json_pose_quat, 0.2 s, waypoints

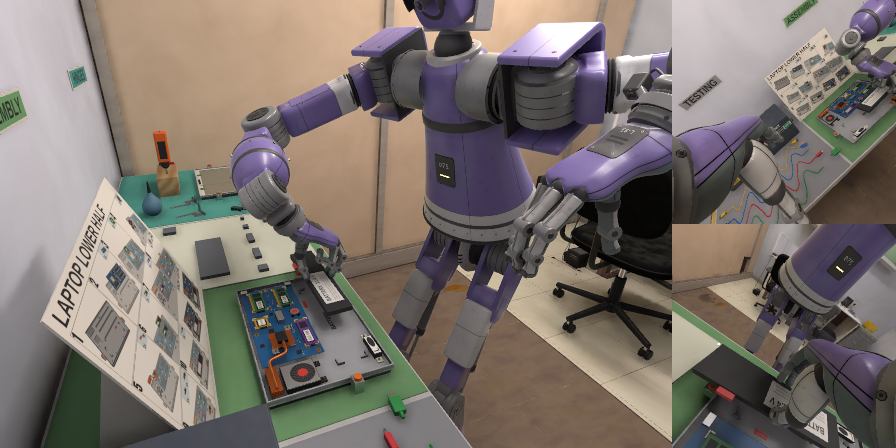R 342 -67 74, 0 0 -100, -96 27 0, 37, tips 14 20 124, 24 71 125, 7 73 125, -10 43 56. L 324 381 317, 0 0 -100, -90 44 0, 96, tips 15 12 123, 21 -106 124, 4 -106 125, -13 -107 122. Base. Camera 750 538 528, -54 -72 -43, -80 60 -1
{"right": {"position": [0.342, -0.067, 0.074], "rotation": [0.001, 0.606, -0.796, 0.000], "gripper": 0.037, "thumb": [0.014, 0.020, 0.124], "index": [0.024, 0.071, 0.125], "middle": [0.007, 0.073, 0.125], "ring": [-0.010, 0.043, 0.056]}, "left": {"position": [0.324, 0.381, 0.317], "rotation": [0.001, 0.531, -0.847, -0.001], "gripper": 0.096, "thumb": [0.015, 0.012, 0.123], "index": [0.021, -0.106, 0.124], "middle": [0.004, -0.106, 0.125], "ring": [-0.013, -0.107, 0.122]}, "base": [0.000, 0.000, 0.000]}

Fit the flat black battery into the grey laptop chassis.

{"right": {"position": [0.360, -0.018, 0.066], "rotation": [-0.003, 0.606, -0.796, 0.000], "gripper": 0.022, "thumb": [0.017, 0.038, 0.120], "index": [0.023, 0.064, 0.124], "middle": [0.006, 0.065, 0.123]}}
